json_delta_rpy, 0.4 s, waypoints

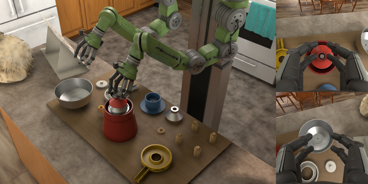R 585 -285 250, 62 -18 -76, -27 -96 1, 45, tips 18 -30 146, 18 31 147, -18 31 146, -18 -30 147. L 630 32 237, 60 -7 -80, -13 -99 -1, 20, tips 18 18 147, 18 -18 146, -18 -19 147, -18 19 147. Base. Camera 1249 840 1057, -53 -57 -63, -72 69 -1

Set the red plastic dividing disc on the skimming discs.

{"right": {"position": {"x": -0.3, "y": 0.3, "z": 0.2}, "index": {"index_x": 0.0, "index_y": 0.0, "index_z": 0.2}, "middle": {"middle_x": 0.0, "middle_y": -0.1, "middle_z": 0.7}, "ring": {"ring_x": 0.0, "ring_y": -0.3, "ring_z": 0.5}}, "left": {"position": {"x": 0.2, "y": 0.1, "z": -16.1}, "index": {"index_x": 0.0, "index_y": -0.3, "index_z": 0.1}, "middle": {"middle_x": 0.0, "middle_y": 13.0, "middle_z": -5.0}, "ring": {"ring_x": 0.0, "ring_y": -12.5, "ring_z": -4.5}}, "base": {"forward": 0.0, "left": 0.1, "turn_left": 0.0}}
